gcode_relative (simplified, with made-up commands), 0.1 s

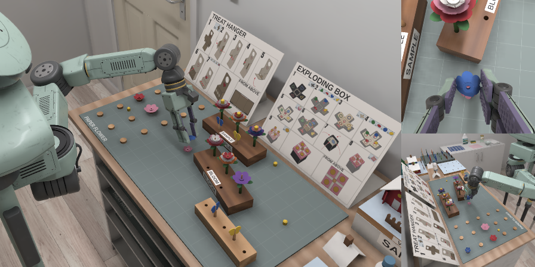R 648 33 76, 2 -42 -91, -99 -13 4, 33. Base. Camera 78 -826 955, 44 62 -65, 82 -57 1

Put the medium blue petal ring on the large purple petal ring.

G91 G1 X-7.9 Y-7.4 Z-1.4 A-3.8 B-0.5 C-0.7 S32.4
